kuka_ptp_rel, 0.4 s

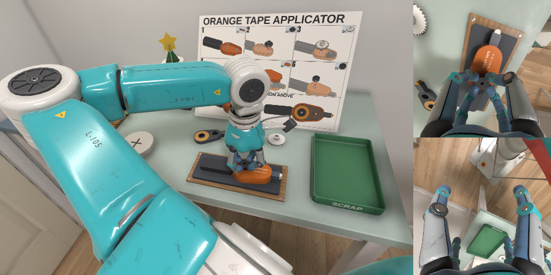R joints 108 21 -68 107 106 -90 19, 286 43 152, 0 0 -100, 0 100 0, 126, tips 0 -73 123, 72 0 123, 0 72 123, -72 0 123. L joints 23 100 -22 130 -84 82 -59, 320 417 51, 0 1 -100, -19 -98 0, 20, tips 0 16 123, 17 0 122, 0 -17 123, -17 0 122. Torso joints 353. Camera 17 249 465, 55 49 -68, 57 -81 -12

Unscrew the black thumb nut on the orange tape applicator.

R: PTP_REL {A1 0.00, A2 0.03, A3 0.01, A4 0.07, A5 0.00, A6 0.01, A7 0.04}
L: PTP_REL {A1 0.77, A2 0.11, A3 -0.79, A4 0.24, A5 -0.08, A6 0.01, A7 46.95}
L: GRIP(4.7)
